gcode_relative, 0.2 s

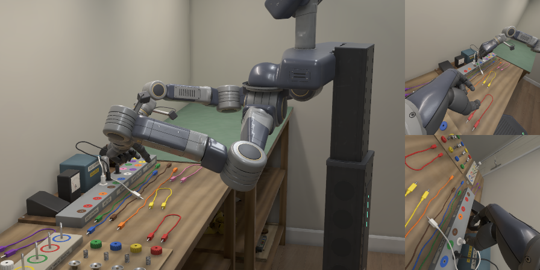R 599 121 146, 36 5 -93, -4 100 4, 14, tips 15 27 124, 15 67 125, 6 44 74, -10 41 66, -22 39 60. L 357 420 240, -24 -67 -70, -94 34 0, 13, tips 15 -27 125, 15 -67 125, 6 -43 74, -10 -40 66, -21 -39 59. Base. Camera -427 1780 681, 40 -89 -24, -91 -41 0

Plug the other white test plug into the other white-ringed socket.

T1 G91 G1 X-7.5 Y-1.7 Z-8.2 A0.1 B9.7 C-5.3 S13.4
T2 G91 G1 X0.0 Y0.0 Z0.0 A0.0 B0.0 C0.0 S13.2
